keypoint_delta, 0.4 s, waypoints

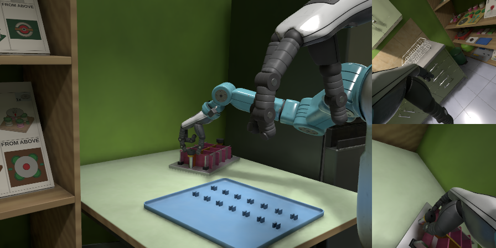R 27 325 1284, 0 100 0, -87 0 50, 21, tips 15 21 124, 15 72 125, 7 43 74. L 120 63 393, 1 100 0, 84 -1 55, 96, tips 15 12 123, 21 -106 124, 4 -106 125. Base. Camera 400, 1 18 98, 100 -3 0

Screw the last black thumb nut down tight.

R501500501492501504507501495t500506500i500493500m500500500 L500501500498500499499498499 B500500500
